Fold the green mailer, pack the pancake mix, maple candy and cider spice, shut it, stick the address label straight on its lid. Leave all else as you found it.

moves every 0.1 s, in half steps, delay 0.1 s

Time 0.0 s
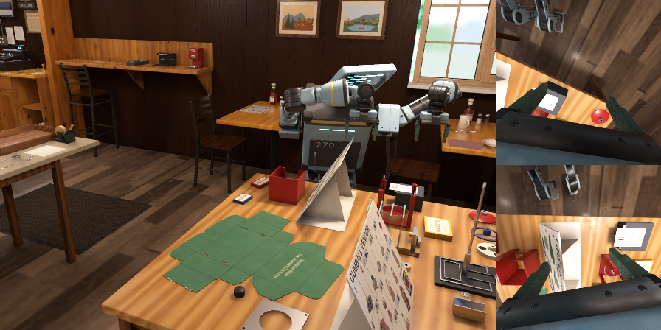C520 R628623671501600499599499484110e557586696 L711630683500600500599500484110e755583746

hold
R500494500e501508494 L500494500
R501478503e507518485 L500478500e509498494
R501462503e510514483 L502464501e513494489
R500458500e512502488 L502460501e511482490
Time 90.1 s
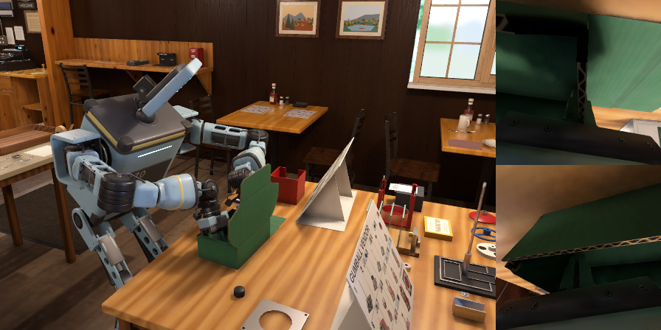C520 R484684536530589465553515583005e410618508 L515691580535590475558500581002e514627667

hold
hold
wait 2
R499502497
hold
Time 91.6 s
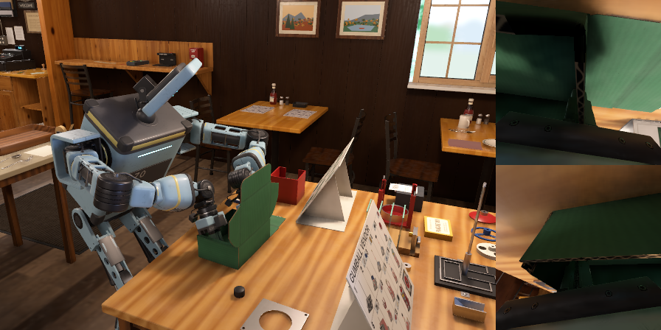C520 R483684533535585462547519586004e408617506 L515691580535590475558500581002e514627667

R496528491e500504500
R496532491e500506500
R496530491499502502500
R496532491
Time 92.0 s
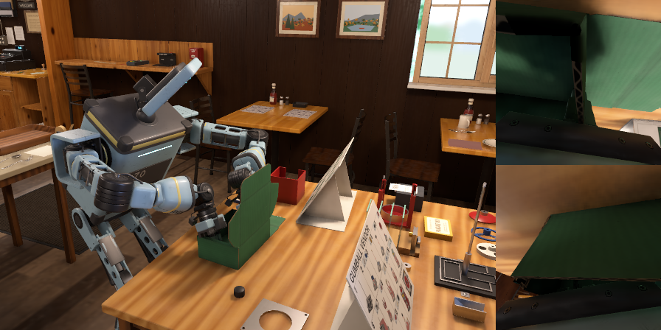C520 R483686533536585461547520586004e408618506 L515691580535590475558500581002e514627667

R496536491
R496540491
R496540491
hold
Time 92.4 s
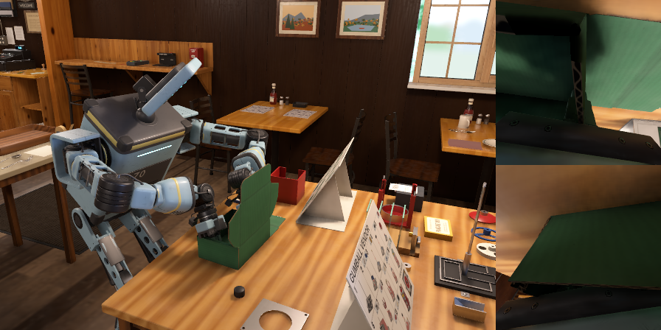C520 R483687533535585461546521586004e409618507 L515691580535590475558500581002e514627667

hold
R498538492
R498542492
R498544492
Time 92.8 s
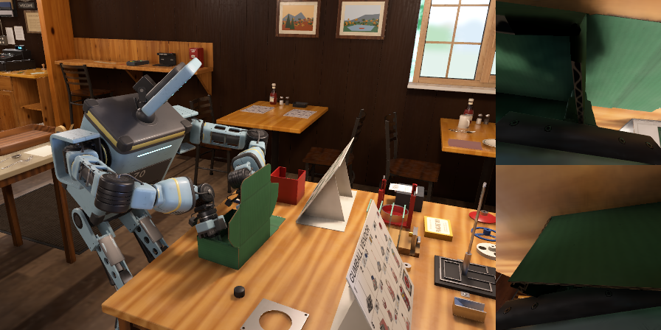C520 R483687533534585461546521586004e409618507 L515691580535590475558500581002e514627667

hold
R498544492
hold
R498546492
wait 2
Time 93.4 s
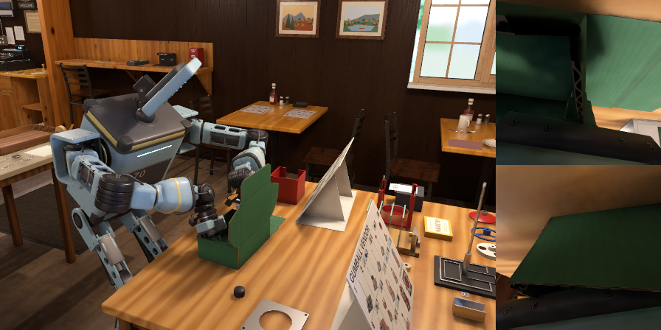C520 R483687533534586461546521586004e409619507 L515691580535590475558500581002e514627667

hold
L501512503
L500506500
L500502500504500505500
L502500501507500511500
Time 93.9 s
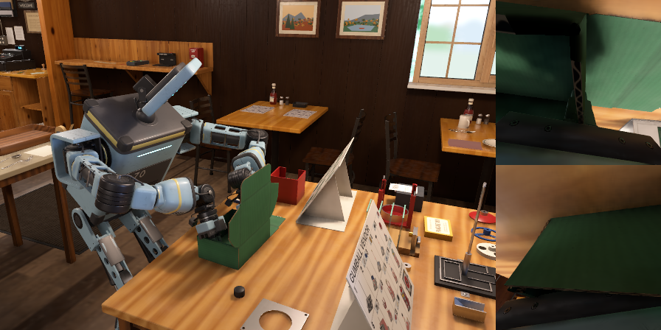C520 R483688534533586461546521586004e409619507 L515691580535590475558500581002e514627667

R499542490 L500500500
L500502500504498505500
hold
hold
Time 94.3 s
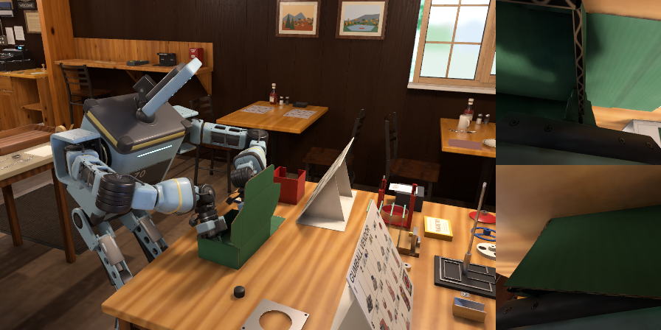C520 R483688534533586461546522586004e409619507 L515691580531592477558501581002e514627666

R499544490 L501500498502500501523
L500492500503498502500e501486498
L492462505505494508500e502470497
L483434508509490512500
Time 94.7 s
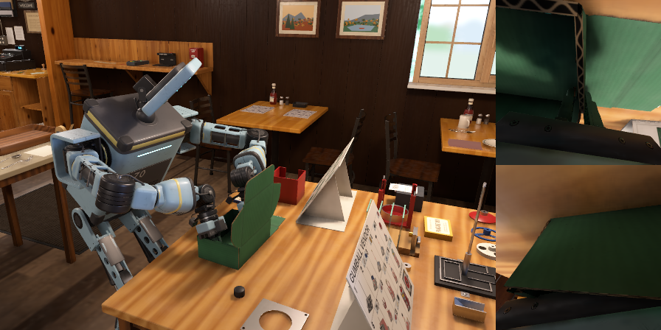C520 R483688534533586461546522586004e409619507 L515690580531592478557500582025e514625666

L479422511511488513500
L480424514511488516525
L495442532510490522500
L514464553509494527500
